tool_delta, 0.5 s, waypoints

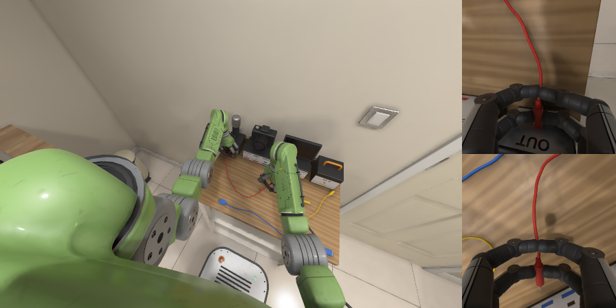R 191 689 345, 0 100 0, -51 0 86, 0, tips 19 -6 129, 18 5 129, -18 10 128, -18 -11 128. L -8 715 557, 19 98 -9, -88 21 42, 0, tips 17 5 130, 18 -5 132, -18 -11 129, -18 9 129. Base. Camera 744, 0 79 62, 100 0 0

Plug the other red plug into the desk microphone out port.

R499501501500500500500t499524478i500466464m500465468r500535468 L495502499500500500501t502473474i500539456m500539463r500463464 B500500500
